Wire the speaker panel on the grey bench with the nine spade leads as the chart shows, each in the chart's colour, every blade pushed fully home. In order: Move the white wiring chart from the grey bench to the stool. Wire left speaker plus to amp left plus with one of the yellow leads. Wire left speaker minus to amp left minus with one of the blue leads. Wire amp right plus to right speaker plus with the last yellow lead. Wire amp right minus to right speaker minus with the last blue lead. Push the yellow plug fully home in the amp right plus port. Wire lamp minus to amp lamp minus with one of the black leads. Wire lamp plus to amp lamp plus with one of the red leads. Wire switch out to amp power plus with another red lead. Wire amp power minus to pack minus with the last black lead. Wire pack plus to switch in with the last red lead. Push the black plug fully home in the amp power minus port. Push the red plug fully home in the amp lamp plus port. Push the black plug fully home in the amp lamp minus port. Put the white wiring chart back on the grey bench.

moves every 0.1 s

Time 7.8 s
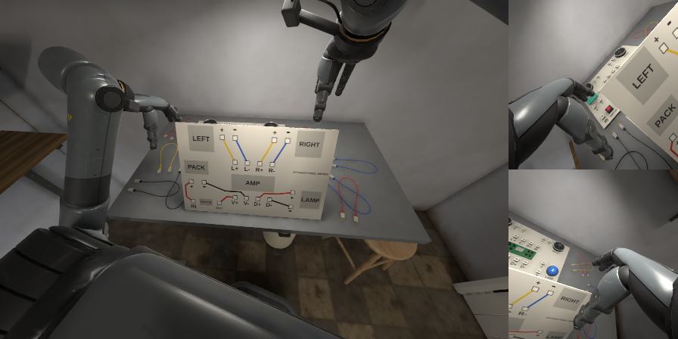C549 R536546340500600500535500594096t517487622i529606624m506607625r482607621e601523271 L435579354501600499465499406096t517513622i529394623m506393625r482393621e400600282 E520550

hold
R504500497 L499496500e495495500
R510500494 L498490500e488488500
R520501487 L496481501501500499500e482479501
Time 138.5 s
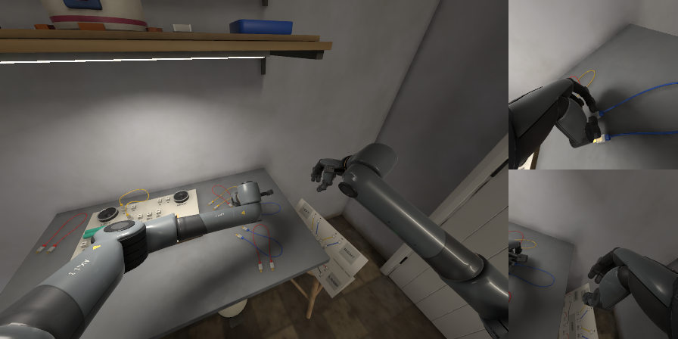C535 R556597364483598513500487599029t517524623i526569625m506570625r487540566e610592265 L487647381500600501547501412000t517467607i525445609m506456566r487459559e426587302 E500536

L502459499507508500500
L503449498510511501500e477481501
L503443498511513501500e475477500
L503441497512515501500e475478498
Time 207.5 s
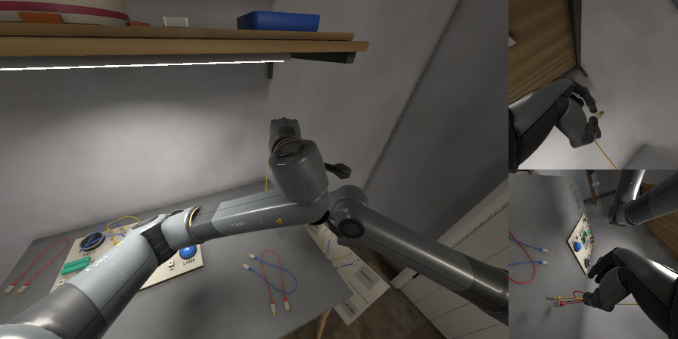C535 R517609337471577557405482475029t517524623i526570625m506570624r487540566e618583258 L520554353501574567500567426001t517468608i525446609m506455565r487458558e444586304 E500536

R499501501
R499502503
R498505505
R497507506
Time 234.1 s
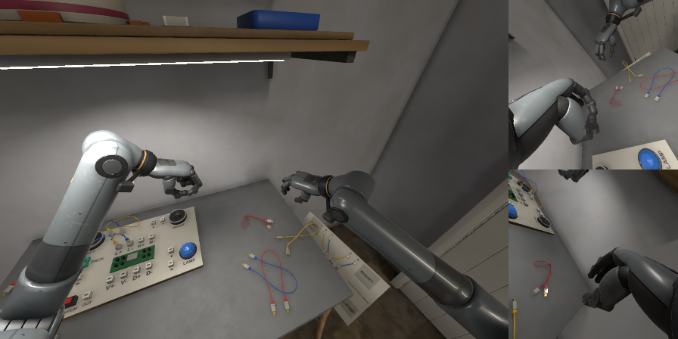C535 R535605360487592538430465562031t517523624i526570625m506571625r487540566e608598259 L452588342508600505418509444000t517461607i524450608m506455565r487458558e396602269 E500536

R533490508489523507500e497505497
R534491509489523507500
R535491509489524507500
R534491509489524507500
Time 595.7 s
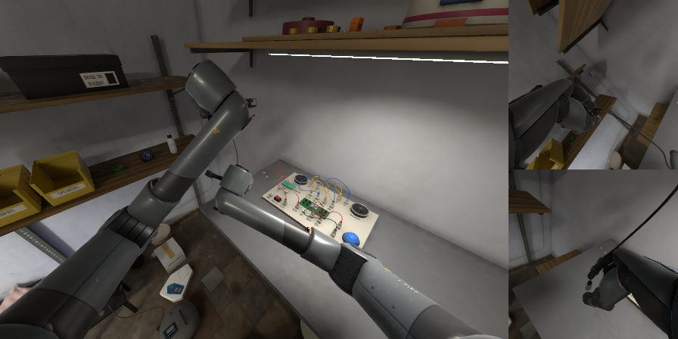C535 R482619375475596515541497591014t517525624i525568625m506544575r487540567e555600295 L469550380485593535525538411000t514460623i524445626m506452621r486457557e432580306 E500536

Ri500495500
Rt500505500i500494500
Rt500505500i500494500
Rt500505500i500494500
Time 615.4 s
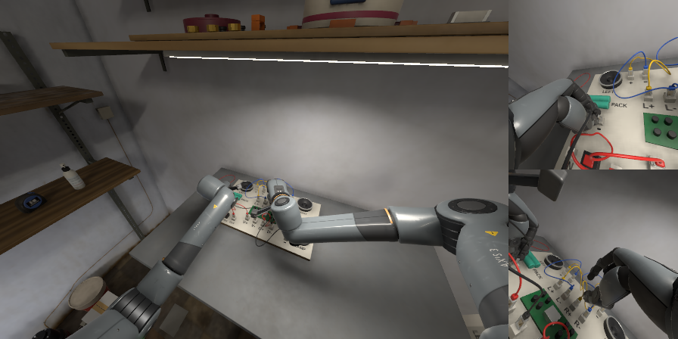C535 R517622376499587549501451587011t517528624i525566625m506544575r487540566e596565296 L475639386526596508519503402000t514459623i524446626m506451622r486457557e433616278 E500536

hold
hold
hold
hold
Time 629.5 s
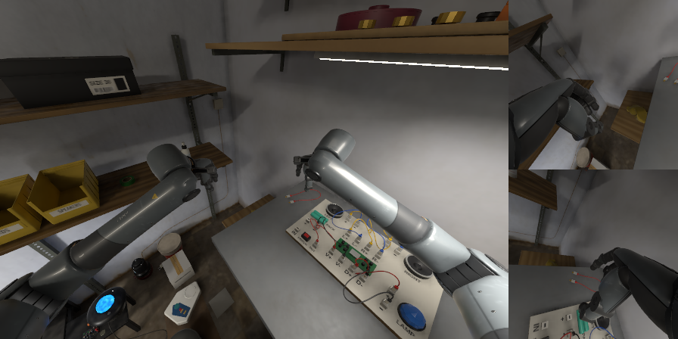C535 R546601372500600499500501600044t517507619i528592625m506544575r487540566e600587284 L463597364517598513499513401023t517473623i525434624m506433624r487459567e395594277 E500536

R501543538t500511489i499489488
R501545540501499500500t500510494i499489485
R501546540t500509498i499490490
R501545539t500505499i499490495
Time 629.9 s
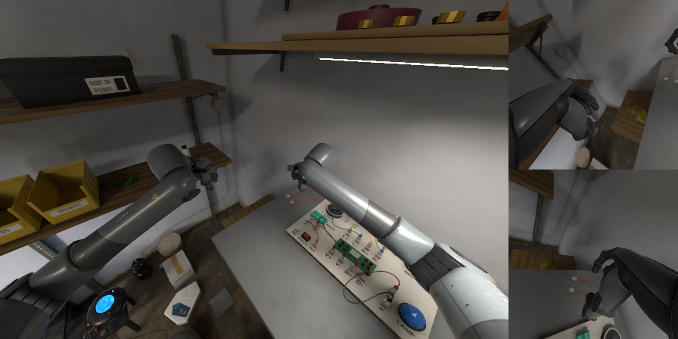C535 R546620389500600499499501600023t517521608i527577610m506544575r487540566e592590288 L463597364517598513499513401023t517473623i525434624m506433624r487459567e395594277 E500536

R501544536t500503500i499490499
R501542530i499495500
R500539522i500496500
R500533512t500501500
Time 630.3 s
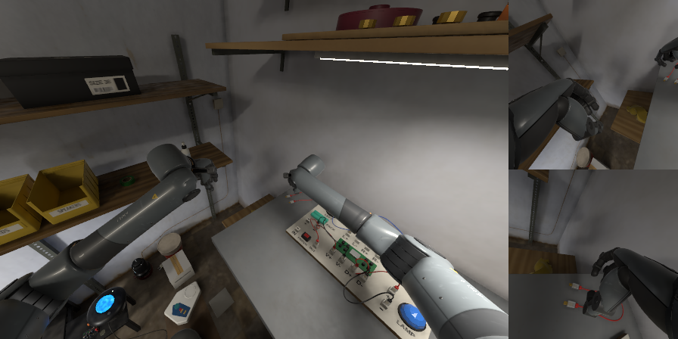C535 R547638402500600499499501600016t517524608i526568609m506544575r487540566e581592294 L463597364517598513499513401023t517473623i525434624m506433624r487459567e396594277 E500536

R500526506t500502500
R500519502t500500499i500498499
R500512500t500504498i499495498m500500498r500501499
Rt500500499i500499500m500500499r500500501
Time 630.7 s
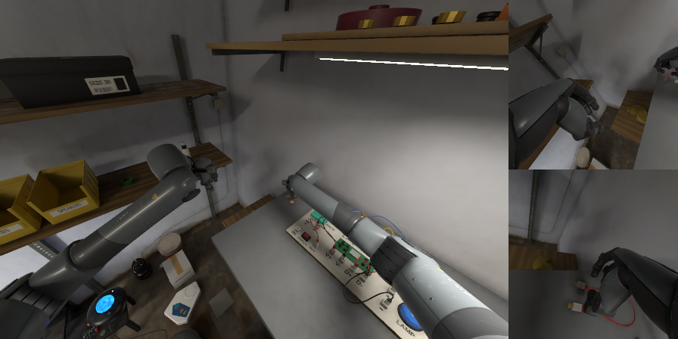C535 R547647403500600500499500600012t517525607i526565608m506544575r487540566e578594294 L463597364517598513499513401023t517473623i525434624m506433624r487459567e395594277 E500536

R500502500t500503499i500498499m500500499r500500499
Rt500500501i500503501m500500501r500500501
hold
hold
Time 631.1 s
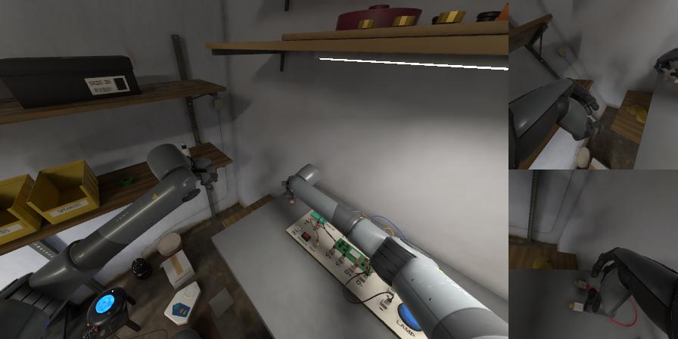C535 R547647403500600500499500600011t517527607i526565608m506544574r487540567e578594294 L463597364517598513499513401023t517473623i525434624m506433624r487459567e396594277 E500536

R500500499
R498502499
R497504499
R496505500
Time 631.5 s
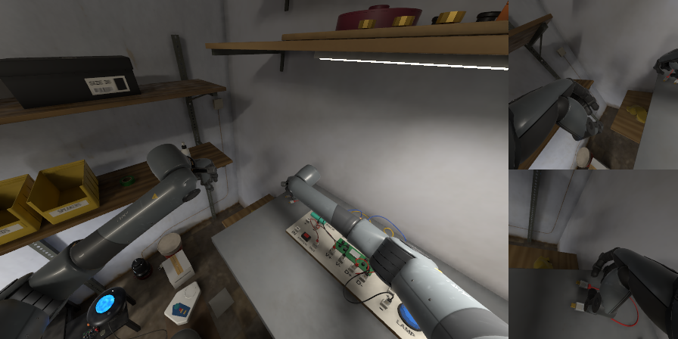C535 R546648403500600500499500600012t517527608i526566609m506544575r487540567e577594294 L463597364517598513499513401023t517473623i525434624m506433624r487459567e395594277 E500536

R497505500
R496504499
R496504499
R496504499
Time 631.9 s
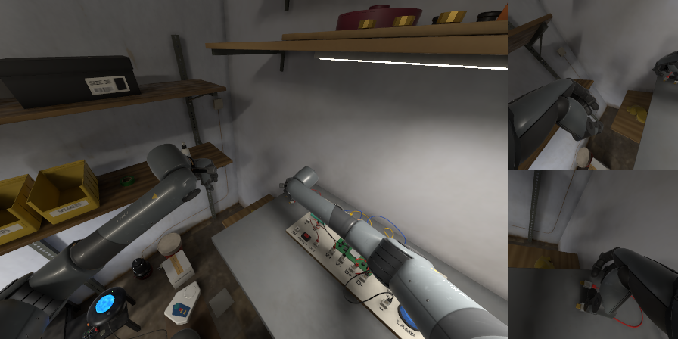C535 R545650403500600500499500600012t517527608i526566609m506544575r487540567e576595294 L463597364517598513499513401023t517473623i525434624m506433624r487459567e395594277 E500536

R498505500
R500505500500500499500
R501504500
R500504500
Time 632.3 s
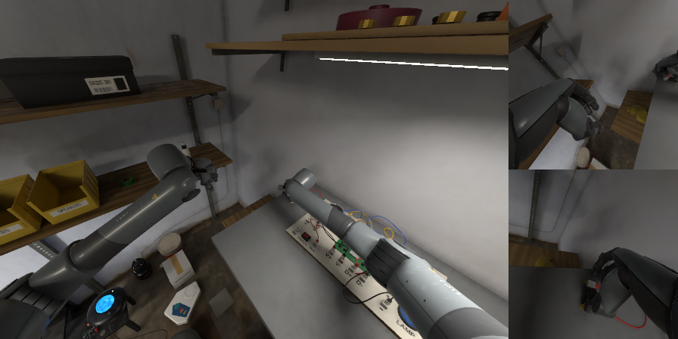C535 R544652403501600500499500600012t517527608i526566609m506544575r487540567e575595294 L463597364517598513499513401023t517473623i525434624m506433624r487459567e396594277 E500536

R500500500
Rt500499500
hold
hold
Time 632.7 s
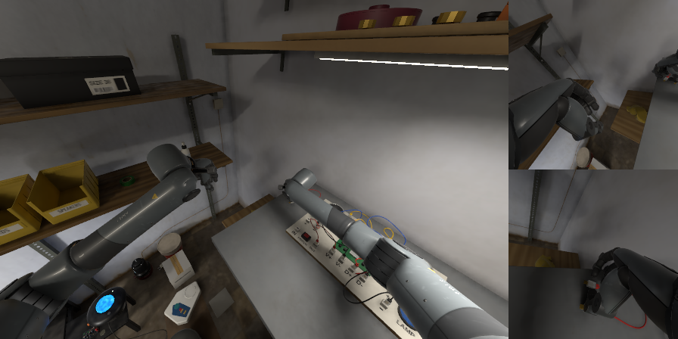C535 R544652403501600500499500600012t517526607i526566609m506544575r487540567e575595294 L463597364517598513499513401023t517473623i525434624m506433624r487459567e396594277 E500536

hold
hold
Rt500502500i500498500
R500500499t500505500i500495500
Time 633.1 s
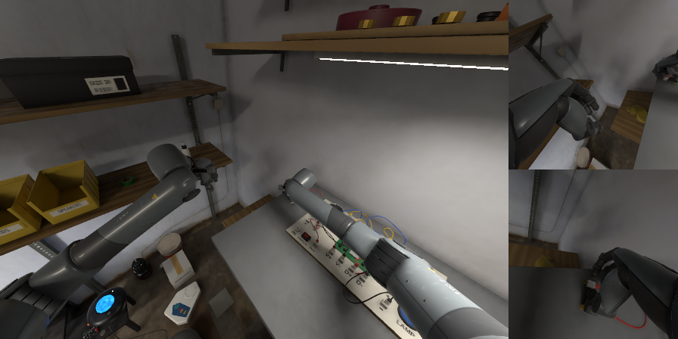C535 R544652403501600500499500600011t517527607i526565609m506544575r487540567e575595294 L463597364517598513499513401023t517473623i525434624m506433624r487459567e396594277 E500536

hold
Ri500495500
Rt500502500i500495500
Ri500495500
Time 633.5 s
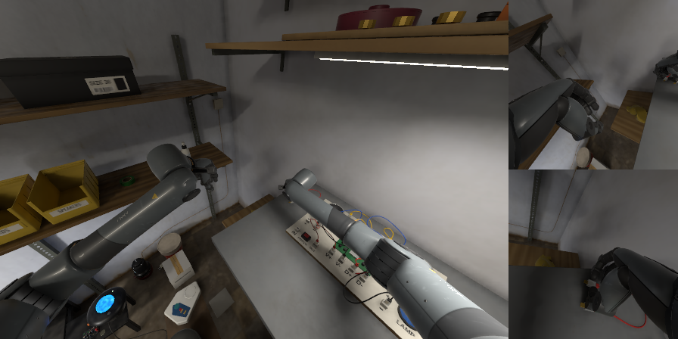C535 R544652403501600500499500600004t517531607i525559609m506544575r487540567e575595294 L463597364517598513499513401023t517473623i525434624m506433624r487459567e396594277 E500536

Rt500502500i500495500
Rt500503500i500495500
Rt500504500i500495500
Rt500501499i500499499
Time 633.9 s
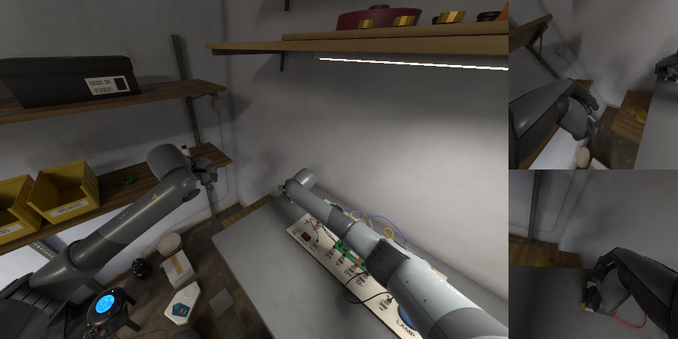C535 R544652403501600500499500600001t517532608i525555610m506544575r487540567e575595294 L463597364517598513499513401023t517473623i525434624m506433624r487459567e396594277 E500536

R500501500t501503498i500497497m500500497r500500497
hold
R500501500t501505499i500495498m500500497r500500497
Rm500500497r500500497
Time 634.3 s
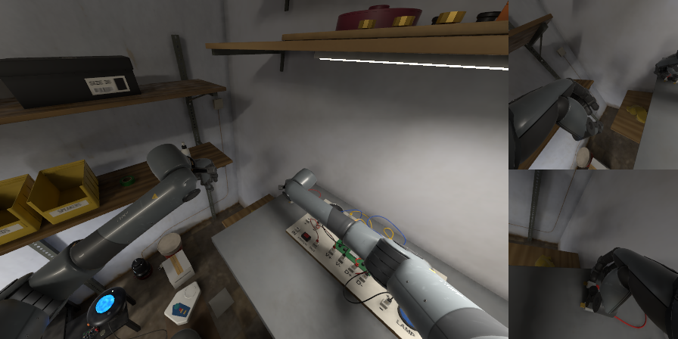C535 R544652403501600500499500600001t517532607i525555609m506544572r487540564e575595294 L463597364517598513499513401023t517473623i525434624m506433624r487459567e395594277 E500536

Rm500500497r500500497
Rm500500497r500500497
hold
Rm500500497r500501498
hold
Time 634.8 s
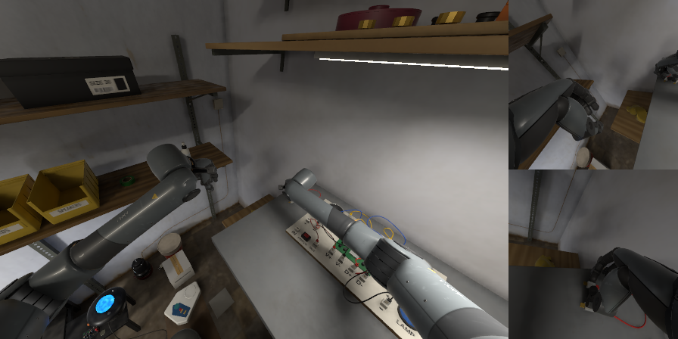C535 R544652403501600500499500600001t517533608i525555610m506544568r487540560e575595294 L463597364517598513499513401023t517473623i525434624m506433624r487459567e396594277 E500536

hold
R500499500m500501499r500501499
R500497500
R500491499501499501500
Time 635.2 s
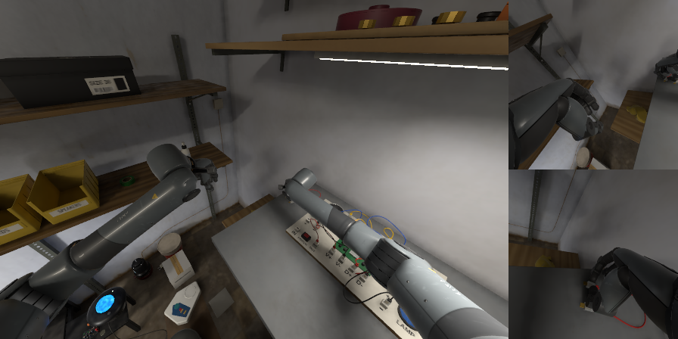C535 R544652403501600500499500600001t517533608i525555610m506545566r487542559e575595294 L463597364517598513499513401023t517473623i525434624m506433624r487459567e395594277 E500536

R498484496502497501500
R495475490502494502500
R491468484503491504500
R488460478505488505500
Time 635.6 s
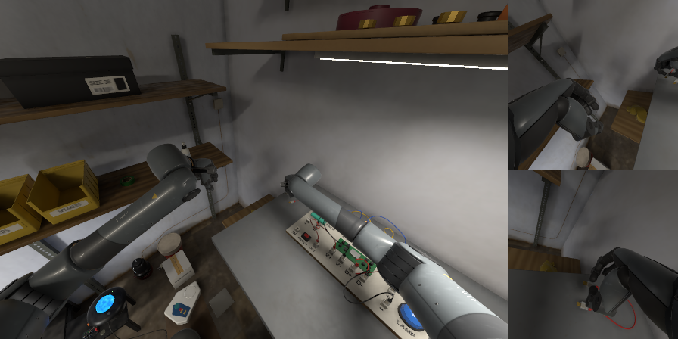C535 R542641399497600504491496599001t517533608i525555610m506545565r487542558e582596291 L463597364517598513499513401023t517473623i525434624m506433624r487459567e396594277 E500536

R485455473507485506500
R484451471508483507500
R483450470507482508500e529491484
R483450469507481508500
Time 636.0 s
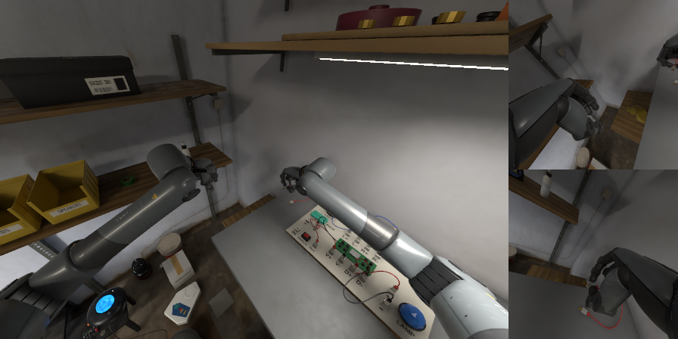C535 R535621388486598513469483593001t517533608i525555610m506545565r487542558e595594283 L463597364517598513499513401023t517473623i525434624m506433624r487459567e395594277 E500536

R482450469508481507500
R482451470508481507500
R482450470507481508500
R482450470507481508500
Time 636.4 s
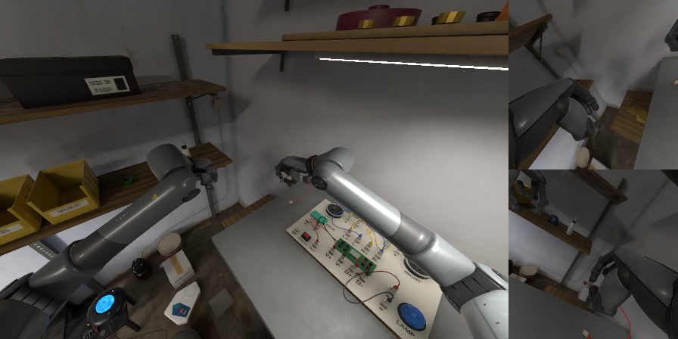C535 R526599375471594519447468579001t517533608i525555610m506545565r487542558e603590278 L463597364517598513499513401023t517473623i525434624m506433624r487459567e395594277 E500536

R482450469507482508500
R481453467507482507500
R479456465507482507500
R477459462507483507500
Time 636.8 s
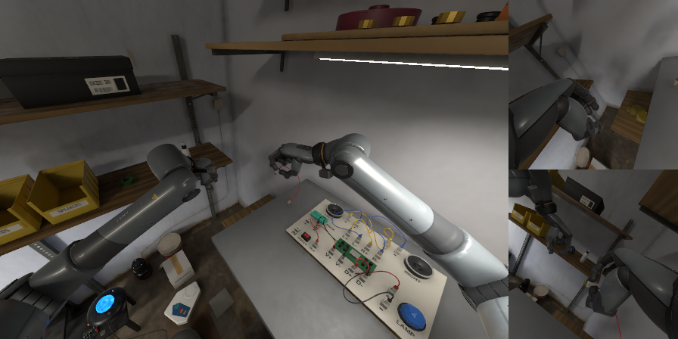C535 R517579361457588520433454558001t517533608i525555610m506545565r487542558e607586276 L463597364517598513499513401023t517473623i525434624m506433624r487459567e395594277 E500536

R475462460507484507500
R474465458506485507500
R473467457506485506500
R472468457506485506500
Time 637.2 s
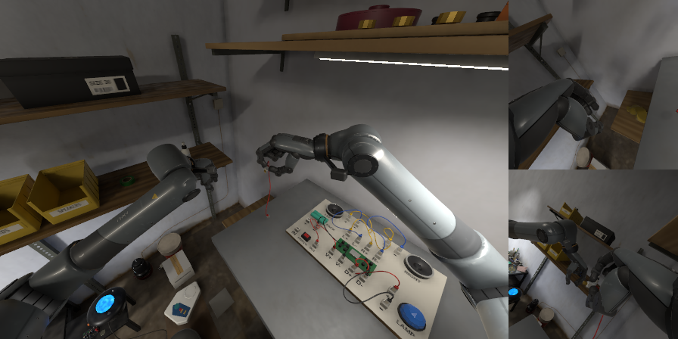C535 R506564343445582518427443537001t517533608i525555610m506545565r487542558e607586276 L463597364517598513499513401023t517473623i525434624m506433624r487459567e395594277 E500536

R473469458506485506500
R476472462505487506500
R480476468504489505500
R485482477503491504500
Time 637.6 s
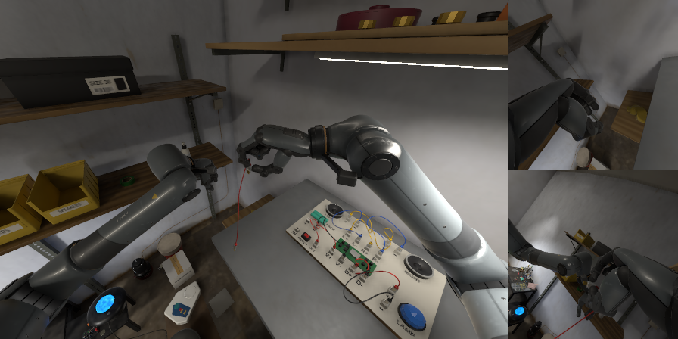C535 R495552327436576513426435518001t517533608i525555610m506545565r487542558e603586281 L463597364517598513499513401023t517473623i525434624m506433624r487459567e396594277 E500536

R490489485502494502500
R495494492501497501500
R499498498
hold
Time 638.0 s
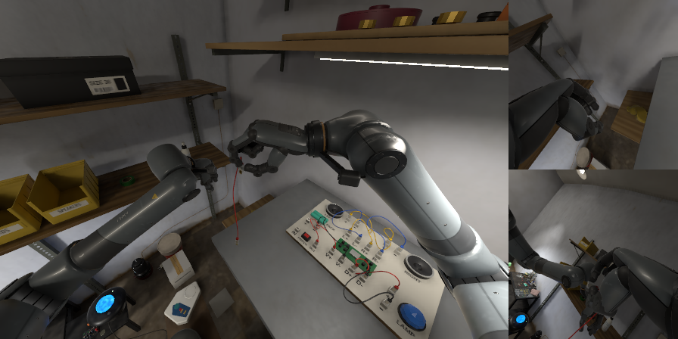C535 R492548323434574512427433513001t517533608i525555610m506545565r487542558e602586282 L463597364517598513499513401023t517473623i525434624m506433624r487459567e396594277 E500536

hold
hold
hold
hold
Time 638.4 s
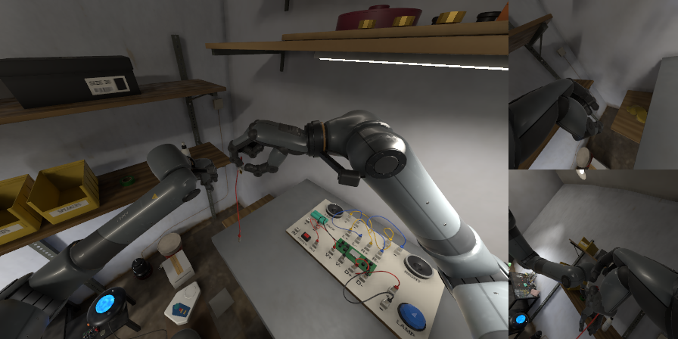C535 R492549323434574511427433513001t517533608i525555610m506545565r487542558e601586282 L463597364517598513499513401023t517473623i525434624m506433624r487459567e395594277 E500536

hold
R500500501
R500500503 B497500500
R500500505 B494500500
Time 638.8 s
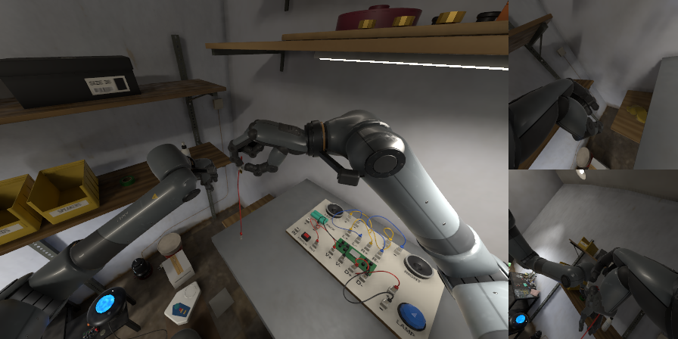C535 R492549324434574511427433513001t517533608i525555610m506545565r487542558e601586282 L463597364517598513499513401023t517473623i525434624m506433624r487459567e395594276 E500536

R500499506 B492500500
R500499507 B491500500
R500500510 B489500500
R500500513 B487500500
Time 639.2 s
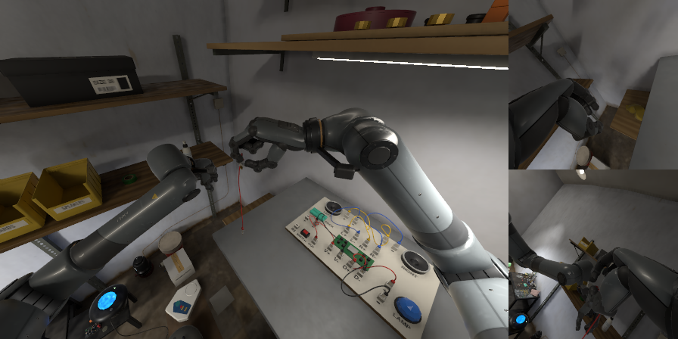C535 R492549327434574511427433513001t517533608i525555610m506545565r487542558e600586284 L463597364517598513499513401023t517473623i525434624m506433624r487459567e396594277 E500536

R500500514 B486500499
R500500514 B485500499
R500499514 B485500500
R500499515 B485500500
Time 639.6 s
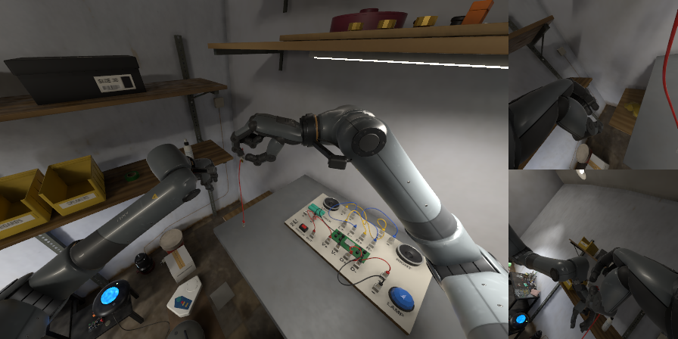C535 R492549334434574511427433513001t517533608i525555610m506545565r487542558e598585287 L463597364517598513499513401023t517473623i525434624m506433624r487459567e395594277 E500536

R500500516 B484500500
R500500515 B484500500
R500500513 B486500500
R500500512 B487500500
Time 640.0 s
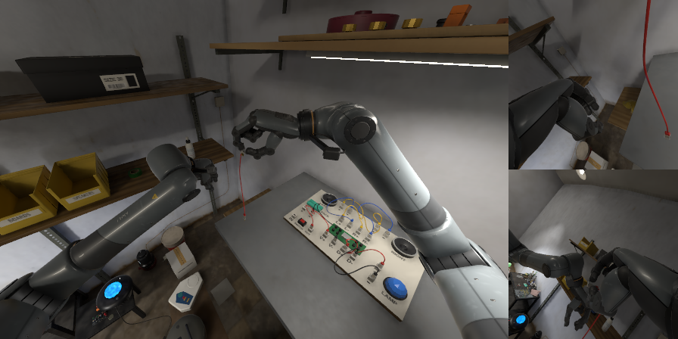C535 R493548339434574511427433513001t517533608i525555610m506545565r487542558e596584289 L463597364517598513499513401023t517473623i525434624m506433624r487459567e396594276 E500536

R500500512 B488500500
R500500510 B490500500
R500500508 B492500500
R500500506 B494500500
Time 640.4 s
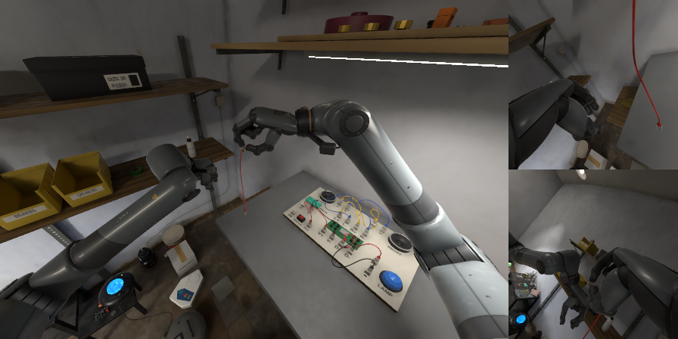C535 R493549344434574511427433513001t517533608i525555610m506545565r487542558e594584291 L463597364517598513499513401023t517473623i525434624m506433624r487459567e396594277 E500536

R500500504
hold
hold
hold
